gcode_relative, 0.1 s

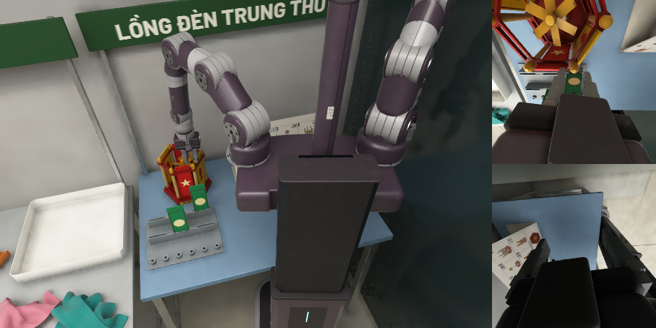R 260 -310 379, 0 0 -100, -93 -38 0, 94. L 312 439 223, 0 0 -100, 10 -99 0, 30. Base. Camera -679 137 1140, 72 6 -69, 4 -100 -5

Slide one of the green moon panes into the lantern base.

T2 G91 G1 X-20.7 Y4.1 Z-0.7 A0.0 B0.0 C9.7 S29.8
